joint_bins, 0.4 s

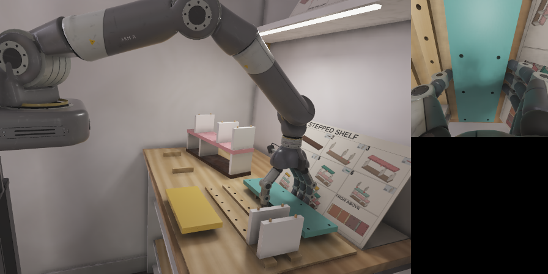R joints 32 66 24 70 -44 58 -9, 708 -216 51, 2 0 -100, 99 -16 2, 113, tips 0 -70 176, 30 67 178, 0 67 178, -30 66 178. Torso joints 859. Base. Camera 122 -715 419, 48 84 -25, 88 -48 6

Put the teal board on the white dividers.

128 129 128 127 128 128 128 176 128 128 128 128 125 128 128 123 128 128 127 128 128 128 128 128
